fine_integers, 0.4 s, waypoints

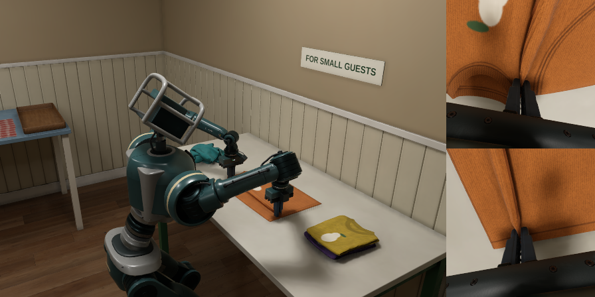R 463 -139 15, 0 2 -100, 100 2 0, 4. L 460 233 14, 0 0 -100, -100 -1 0, 4. Base. Camera -415 -1232 874, 46 80 -38, 87 -49 0
46313,-13930,1467,-21914,-22317,-167,377,46009,23309,1442,22346,-22062,-4,431,0,0,0

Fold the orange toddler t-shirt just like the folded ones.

46235,-13943,3527,-21908,-22307,-119,180,45923,23379,3504,22319,-22064,-66,153,-11,15,0
